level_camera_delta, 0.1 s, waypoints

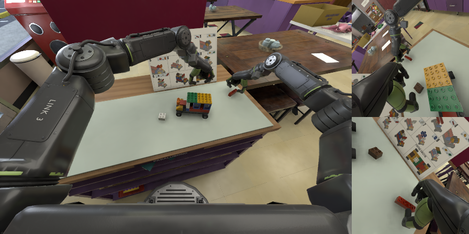R 334 441 540, 0 100 -1, -64 1 77, 22, tips 17 21 107, 17 72 108, 6 44 74, -10 41 66, -21 39 60. L 114 347 469, -1 100 0, -97 -1 -24, 24, tips 16 -20 106, 16 -74 107, 6 -43 71, -10 -41 62, -22 -40 55. Base. Head 0 52. Camera 476, 0 79 61, 100 0 0

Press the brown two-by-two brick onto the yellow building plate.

R500500500500500500499t500500500i500500500m500500500r500500500l500500500 L519539527500471499499t500500500i499500500m500499501r500500502l501501502 B501500500 E499499
